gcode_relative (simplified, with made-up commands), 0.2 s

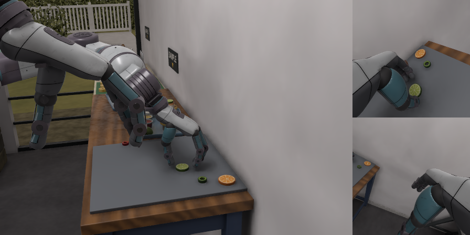R 582 -329 312, 1 0 -100, 100 0 1, 119, tips 21 -14 152, 30 130 154, 6 130 155. L 768 111 40, -1 0 -100, -99 17 1, 52, tips 21 -22 153, 34 -94 155, 9 -94 155. Camera 679 -805 496, 7 94 -33, 100 -9 -3

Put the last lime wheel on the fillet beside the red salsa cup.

T2 G91 G1 X0.0 Y0.0 Z-3.9 A0.0 B0.0 C0.0 S51.6
